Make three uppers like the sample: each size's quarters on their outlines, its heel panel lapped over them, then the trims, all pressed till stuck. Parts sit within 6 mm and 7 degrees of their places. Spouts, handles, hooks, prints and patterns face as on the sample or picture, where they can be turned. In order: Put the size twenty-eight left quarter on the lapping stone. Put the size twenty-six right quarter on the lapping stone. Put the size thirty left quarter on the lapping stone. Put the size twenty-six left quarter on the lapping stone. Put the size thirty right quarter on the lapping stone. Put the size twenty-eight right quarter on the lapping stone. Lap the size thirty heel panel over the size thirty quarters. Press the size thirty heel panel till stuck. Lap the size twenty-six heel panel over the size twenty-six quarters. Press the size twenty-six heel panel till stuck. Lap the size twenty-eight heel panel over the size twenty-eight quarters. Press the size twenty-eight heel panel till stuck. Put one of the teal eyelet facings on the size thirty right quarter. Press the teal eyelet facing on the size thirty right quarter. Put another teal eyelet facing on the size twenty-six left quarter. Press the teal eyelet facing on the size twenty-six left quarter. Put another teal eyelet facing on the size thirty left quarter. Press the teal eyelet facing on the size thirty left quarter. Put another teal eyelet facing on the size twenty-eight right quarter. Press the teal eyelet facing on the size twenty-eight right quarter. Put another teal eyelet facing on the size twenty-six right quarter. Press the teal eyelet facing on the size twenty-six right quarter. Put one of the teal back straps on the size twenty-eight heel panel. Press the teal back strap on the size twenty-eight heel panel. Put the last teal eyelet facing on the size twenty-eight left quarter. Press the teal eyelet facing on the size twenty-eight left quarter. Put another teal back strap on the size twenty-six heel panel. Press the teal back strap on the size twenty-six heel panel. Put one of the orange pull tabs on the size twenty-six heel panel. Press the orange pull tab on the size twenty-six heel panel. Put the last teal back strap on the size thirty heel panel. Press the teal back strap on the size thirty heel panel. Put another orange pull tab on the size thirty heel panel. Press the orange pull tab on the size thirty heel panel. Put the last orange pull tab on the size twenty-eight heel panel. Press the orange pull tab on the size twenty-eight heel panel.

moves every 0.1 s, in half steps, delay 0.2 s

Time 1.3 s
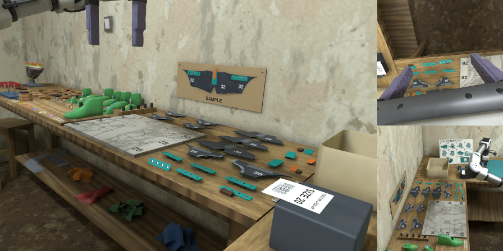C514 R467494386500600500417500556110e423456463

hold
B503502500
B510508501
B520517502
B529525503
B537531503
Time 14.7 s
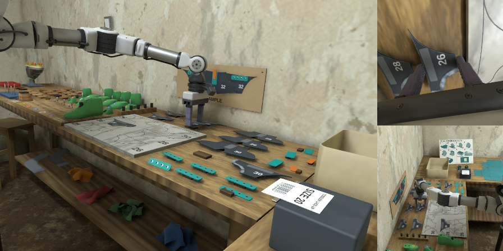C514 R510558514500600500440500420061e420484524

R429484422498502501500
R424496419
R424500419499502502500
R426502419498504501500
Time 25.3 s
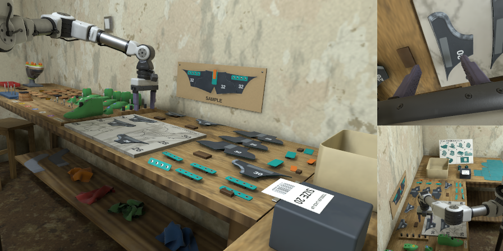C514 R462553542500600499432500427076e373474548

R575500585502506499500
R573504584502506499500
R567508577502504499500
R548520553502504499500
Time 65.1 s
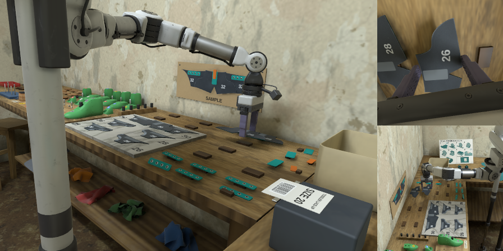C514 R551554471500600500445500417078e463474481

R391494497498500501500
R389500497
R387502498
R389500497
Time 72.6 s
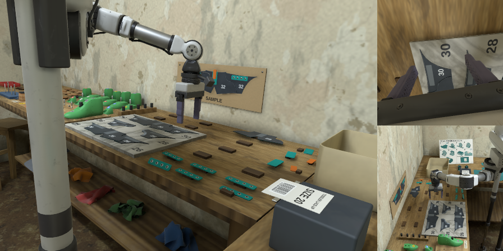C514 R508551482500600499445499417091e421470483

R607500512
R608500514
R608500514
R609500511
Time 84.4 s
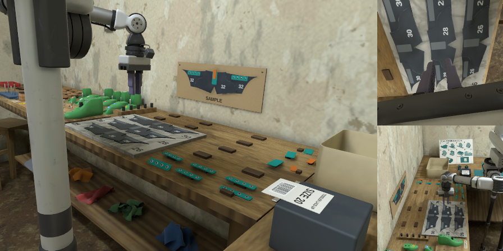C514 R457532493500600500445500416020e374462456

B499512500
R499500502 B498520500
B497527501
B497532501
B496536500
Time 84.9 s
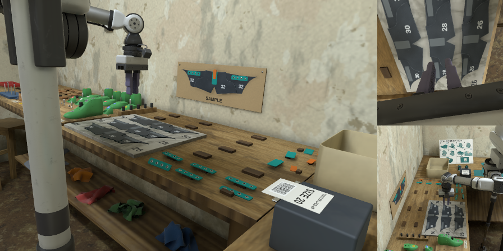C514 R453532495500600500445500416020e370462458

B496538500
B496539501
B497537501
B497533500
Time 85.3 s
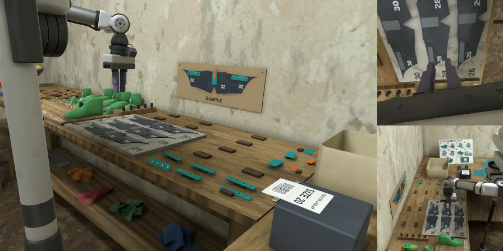C514 R437532503500600500446500416020e353462467

B497528500
B498521501
B499514501
hold
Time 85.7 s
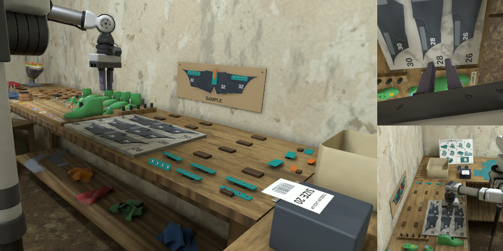C514 R424532509500600500446500416020e341462473

hold
hold
hold
hold
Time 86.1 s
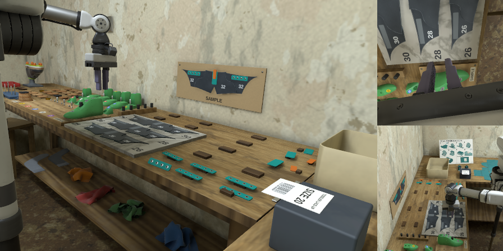C514 R422532510500600500446500416020e340462473

R516504481
R532506458500502500500
R547510437
R558514424500502500512
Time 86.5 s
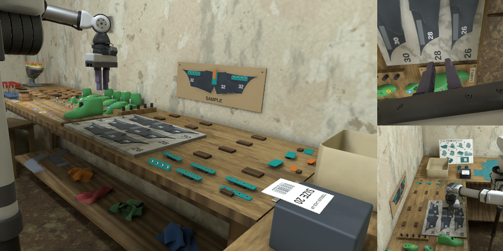C514 R423532509500600500446500416020e340462474

R566516415500504500500
R567514413
R567514413499504498500
R567514413
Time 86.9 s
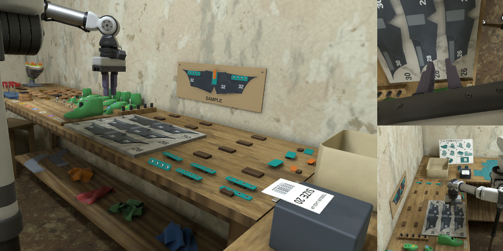C514 R437535491500600500444500417032e350460482

R567516413498504501500
R567516413e590528556
R567516413500504500500e598538556
R567514413499504498500e611518542
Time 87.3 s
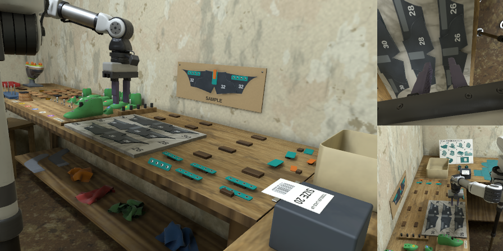C514 R450538475500600500442500419032e363459489

R565514414
R565516414500502500500
R567516413500504500500
R568514415
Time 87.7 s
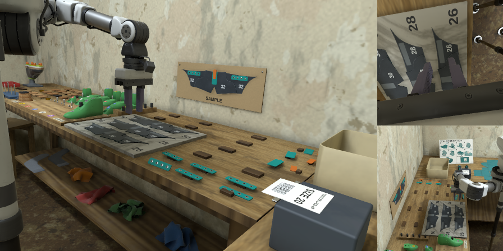C514 R466542453500600500440500420032e394463500

R567514413499504498500
R565516414
R565516414498504501500
R567514413498504501500
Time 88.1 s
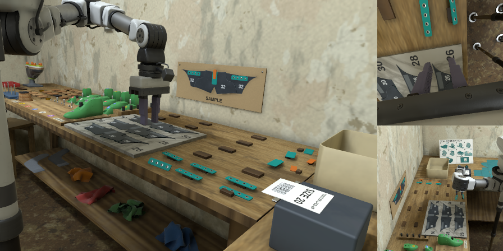C514 R481545435500600501438500422032e424464498

R567516413499504498500
R566518415
R563522418500502500500
R558528426500504500500
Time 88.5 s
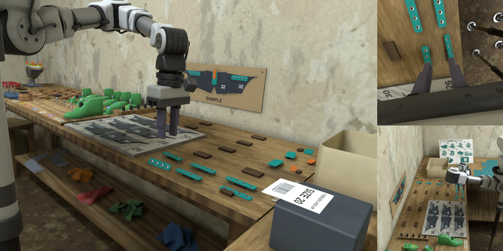C514 R495549416500600500436500423032e450468488

R539536452
R517538479
R505526495
hold
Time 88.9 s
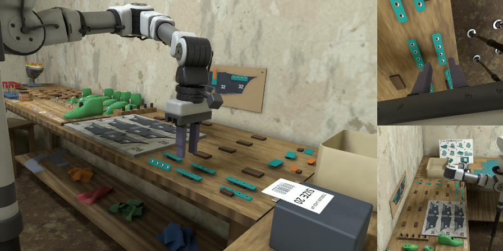C514 R506556403499600500434500424032e463473479

hold
hold
R501520498500500500496
R503538495500502500500
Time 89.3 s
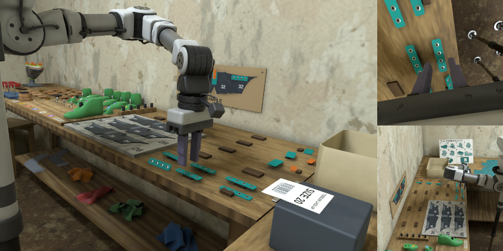C514 R506558402500600500434500424032e463474478

R503536495
R502524499
R500512500
hold
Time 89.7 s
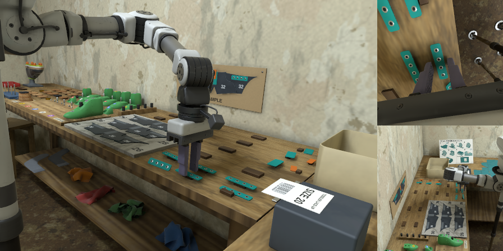C514 R506565402500600500434500425028e465478477

hold
R500500500500500500481
hold
hold
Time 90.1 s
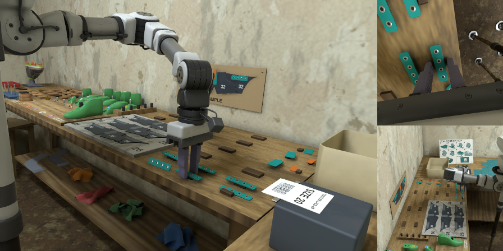C514 R506565402500600500434500425018e465478477

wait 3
R501476502
R501450510
R496440538
R494444570
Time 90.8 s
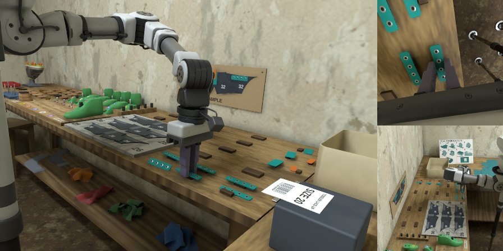C514 R506562402500600500434500425017e464475478

R493464595
R492484608
R492496612
R492500612
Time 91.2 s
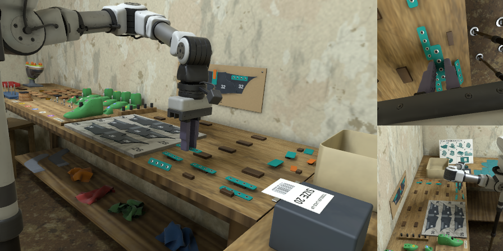C514 R505552418500600500434500425017e449470489

R492502612
R492500612
R492500612
R492500612
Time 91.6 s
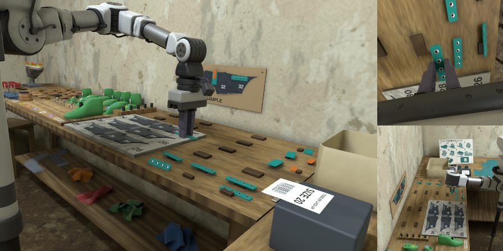C514 R503552442500600500434500425017e432470497

R490502613
R490502613
R492502612
R493502612
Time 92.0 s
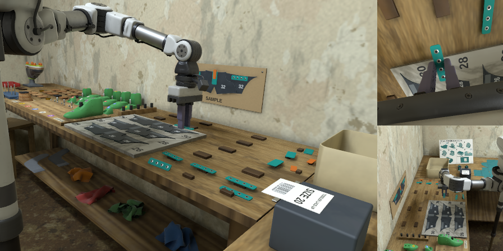C514 R501552467500600500434500425017e418471501

R492510608
R492518598
R495530566
R498536532
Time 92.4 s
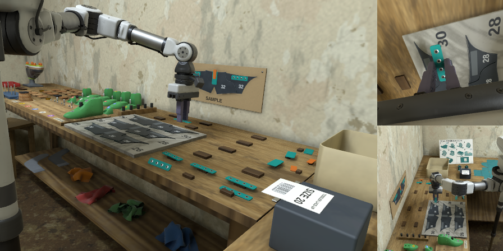C514 R499553491500600499434500425017e411474502

R499526511
hold
R499500498500498500500
hold
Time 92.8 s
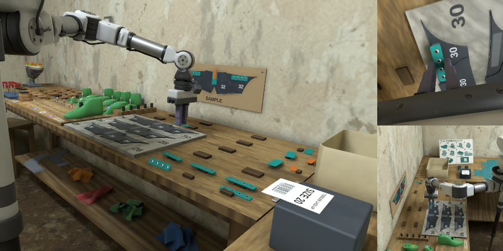C514 R499559497500600500434500425017e411477503

hold
R500500500
hold
R500506500
R501516502500502500500
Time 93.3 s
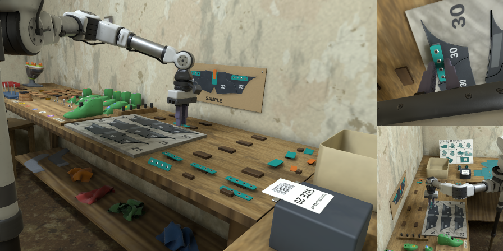C514 R499559497500600500434500425017e411477503

R502520501
R502516499500502500500
R500508500
hold
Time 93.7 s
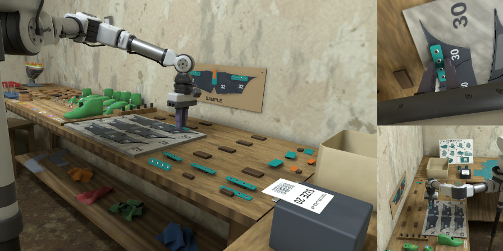C514 R499562497500600500433500425017e412478503

R500500500500500500510
R500500500500500500505
hold
hold
hold
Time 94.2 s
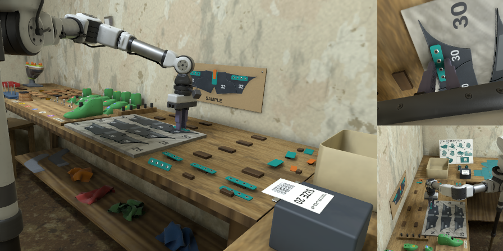C514 R499563497500600500433500426018e412479503

hold
R502496499
R502488499
R500486500500500500478
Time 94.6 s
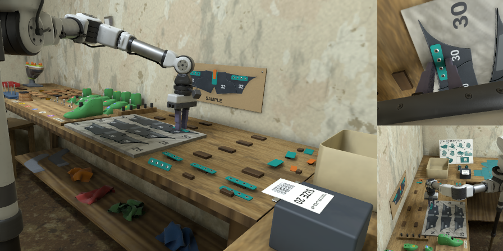C514 R499563497500600500433500426022e412479503

R500492500
hold
hold
R500506500
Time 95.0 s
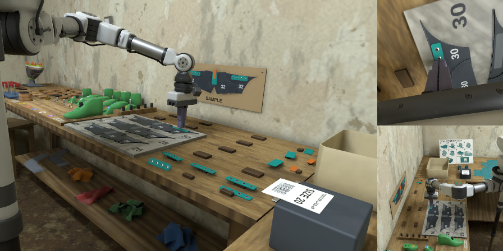C514 R499560497500600500433500426000e412478503

R500514500
R500522500
R500526500
R500526500
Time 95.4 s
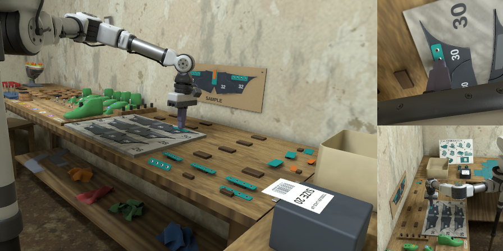C514 R499562497500600500433500426000e412479503

hold
hold
R500504500
R501480496
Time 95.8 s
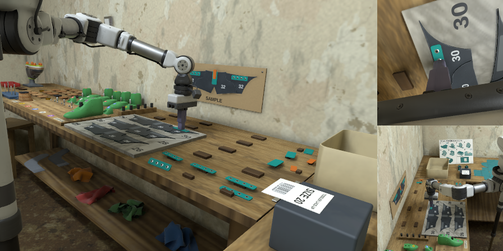C514 R499563497500600500433500425000e412479503

R505454474
R510440445500500500532
R515458419500500500500
R520480405
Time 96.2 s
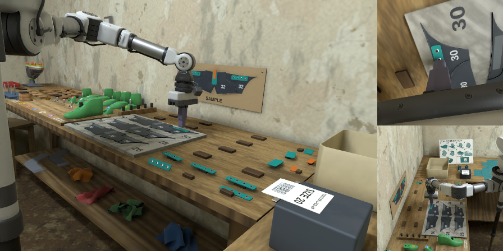C514 R500556494500600500433500425000e413474502

R517494398e540498493
R519496395
R519500397
R520500399
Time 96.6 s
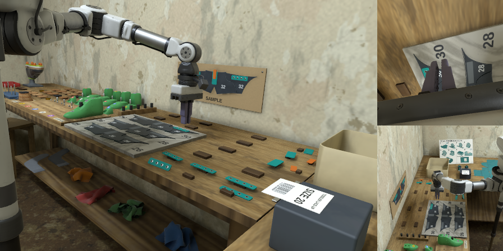C514 R504552473500600500433500425022e421472500

R519500397
R519500397
R519500397500498500500
R519500397
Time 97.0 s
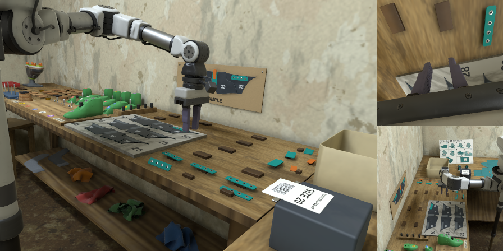C514 R508552451500600500433500425032e435472496

R519500397
R519502397
R519506402
R517512412
